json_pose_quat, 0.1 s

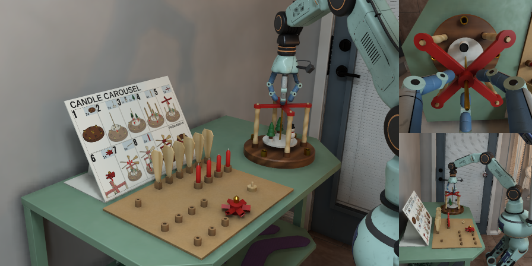R 477 -327 1024, -1 1 -100, 54 84 0, 40, tips 0 -28 146, 25 14 146, -24 14 146. Base. Camera -200 1002 1436, 58 -74 -35, -79 -62 2
{"arm": {"position": [0.477, -0.327, 1.024], "rotation": [0.008, -0.279, -0.960, -0.002], "gripper": 0.040, "thumb": [0.000, -0.028, 0.146], "index": [0.025, 0.014, 0.146], "middle": [-0.024, 0.014, 0.146]}, "base": [0.000, 0.000, 0.000]}

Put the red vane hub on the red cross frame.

{"arm": {"position": [0.477, -0.326, 1.054], "gripper": 0.041}}
